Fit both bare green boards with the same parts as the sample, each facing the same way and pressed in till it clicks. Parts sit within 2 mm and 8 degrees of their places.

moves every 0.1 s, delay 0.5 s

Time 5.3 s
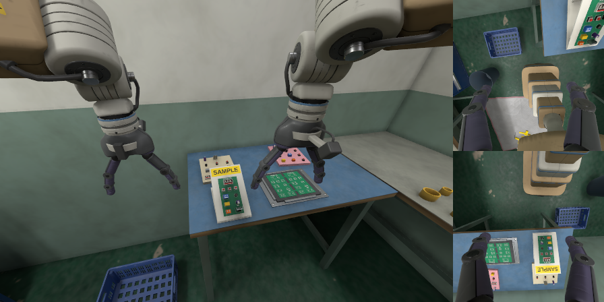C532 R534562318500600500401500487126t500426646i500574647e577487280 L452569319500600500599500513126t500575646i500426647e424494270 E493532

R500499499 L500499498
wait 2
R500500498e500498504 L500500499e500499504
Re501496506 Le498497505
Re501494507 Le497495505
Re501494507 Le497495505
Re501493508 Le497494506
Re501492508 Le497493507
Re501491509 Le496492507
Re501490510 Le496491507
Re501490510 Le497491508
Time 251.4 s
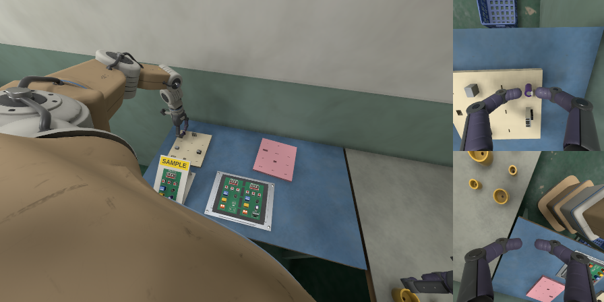C555 R606615243500600500401500486018t500482630i500517631e627522200 L445659388500600500520500598019t500518630i500482630e431557345 E540555

Lt500493495i500513492
Lt500488491i500520486
Lt500487491i500521486
Lt500485491i500522485
Li500523485
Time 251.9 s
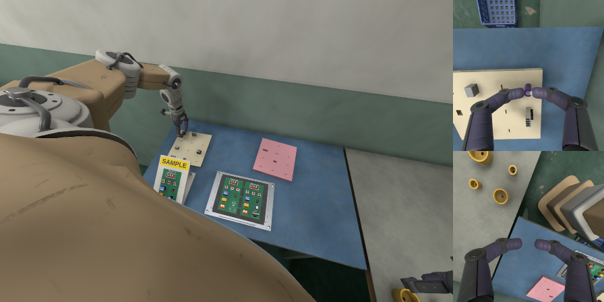C555 R606615243500600500401500486018t500482630i500517631e627522200 L445659388500600500520500598009t500513630i500487631e431557345 E540555

Lt500484490i500524484
Li500525483
Lt500484489i500525482
L500496498
L500488498
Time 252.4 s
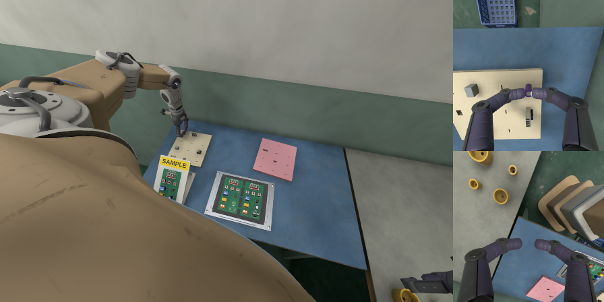C555 R606615243500600500401500486018t500482630i500517631e627522200 L445659388500600500520500598007t500512629i500488630e431557345 E540555

L500479498
L503475495500503499500e489482501
L506478490500509500500
L514486478500521500500
L523494466500533500500
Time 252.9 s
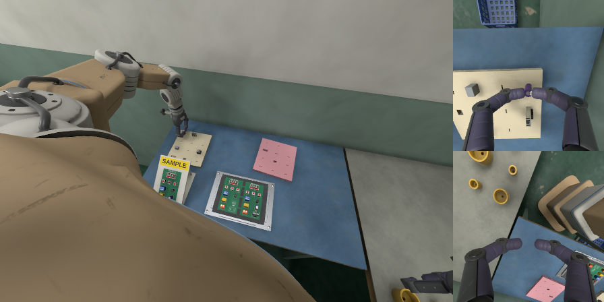C555 R606615243500600500401500486018t500482630i500517631e627522200 L445657388500600500520500598007t500512629i500488630e430555345 E540555

L529498456500543500500
L534499449499550500500
L537498446499553500500
L537498445499554500500
L536499446499554500500e522501507
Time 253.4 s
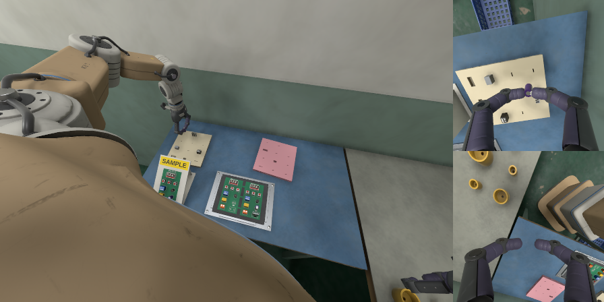C555 R606614243500600500401500486018t500482630i500517631e627522200 L451649380500600501548499588007t500512629i500488630e423548345 E540555

L536499447499553500500e529503508
L536498446499553500500e537504508
L535499447499552500500e543504507
L535499448499552499500
L535499447499553500500
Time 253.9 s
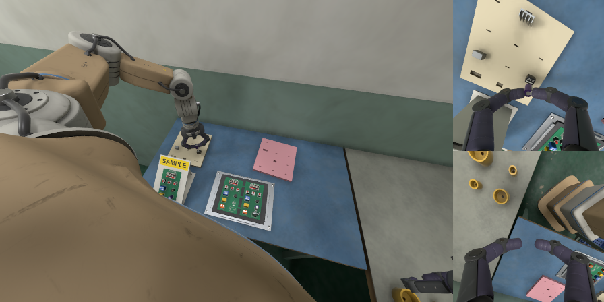C555 R606614243500600500401500486018t500482630i500517631e627522200 L470649353500600500599500511007t500512629i500488630e427548346 E540555

L536499446500553500500
L535498446500552500500
L532498450499549500500
L529500456499544499500
L521507468499532499500
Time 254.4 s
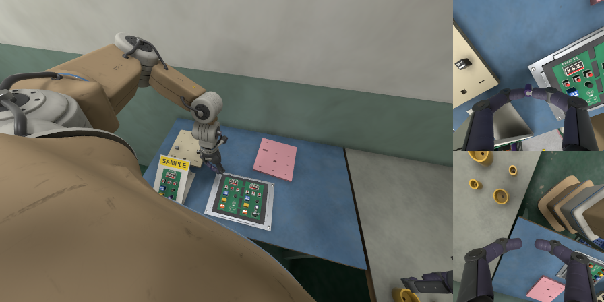C555 R605614243500600500401500486018t500482630i500517631e626522200 L489649325500600500563500423007t500512629i500488630e451551349 E540555

L512513480500519500500
L505515491500509500500
L501512498
L498506500
hold
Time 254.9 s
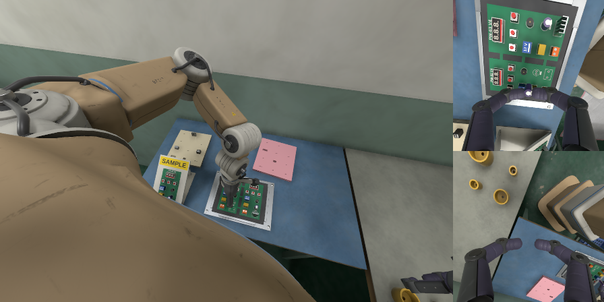C555 R605615243499600500401499486018t500482630i500517631e626522200 L506650301500600500485500401007t500512629i500488630e480556340 E540555

hold
hold
hold
hold
L498499501
